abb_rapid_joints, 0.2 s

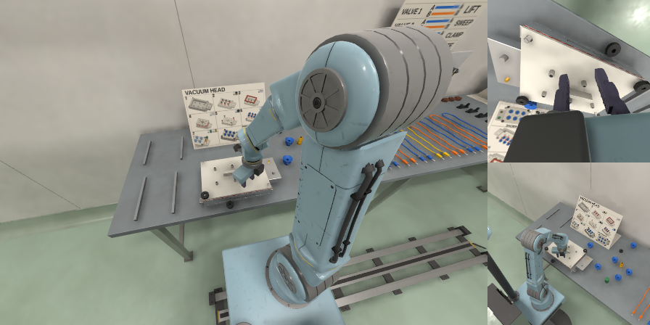R joints -15 8 -3 135 -10 43 143, 372 63 119, 0 0 -100, -59 81 0, 36. Torso joints 499. Base. Camera 17 167 625, 65 -14 -75, -21 -98 0
MoveAbsJ [-14.5,7.8,-3.4,135.3,-10.1,42.7,143.3], vmax, fine, tool0;
g_MoveTo 36.2;
Set_torso [499.3];
Set_base [0.0,0.0,0.0];

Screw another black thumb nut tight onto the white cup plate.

MoveAbsJ [-14.6,7.9,-3.3,135.3,-10.2,42.7,143.5], vmax, fine, tool0;
Set_base [0.0,-53.8,0.0];
